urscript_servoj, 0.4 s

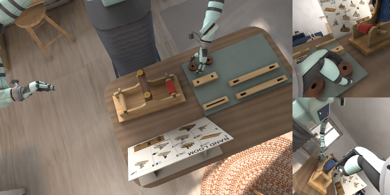R joints 29 77 -49 66 -44 110 30, 381 -393 252, 5 71 -71, 5 70 71, 0, tips 9 36 101, 18 38 104, 3 43 106. L joints 15 63 -52 95 59 -14 48, 399 283 28, 0 -51 -86, -100 0 0, 58, tips 12 -4 105, 18 -74 105, 3 -75 105. Torso joints 364. Base. Camera 851 -3 1117, -32 -1 -95, 29 95 -10
servoj([0.5017, 1.3511, -0.8468, 1.1555, -0.7729, 1.9146, 0.5270]) # right
rq_move(255) # right
set_thumb([0.009, 0.036, 0.101]) # right
set_index([0.018, 0.038, 0.104]) # right
set_middle([0.003, 0.043, 0.106]) # right
servoj([0.2538, 1.1031, -0.9127, 1.6508, 1.0282, -0.2427, 0.8454]) # left
rq_move(70) # left
set_thumb([0.012, -0.004, 0.105]) # left
set_index([0.018, -0.074, 0.105]) # left
set_middle([0.003, -0.075, 0.105]) # left
set_torso([0.364])
set_base([0.000, 0.000, 0.0000])

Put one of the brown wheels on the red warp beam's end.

set_thumb([0.010, 0.037, 0.101]) # right
set_index([0.019, 0.040, 0.104]) # right
set_middle([0.004, 0.040, 0.105]) # right
servoj([0.2534, 1.0977, -0.9120, 1.6459, 1.0249, -0.2432, 0.8449]) # left
rq_move(71) # left
set_thumb([0.013, -0.004, 0.105]) # left
set_middle([0.003, -0.076, 0.105]) # left
set_base([0.000, 0.000, 0.0001])
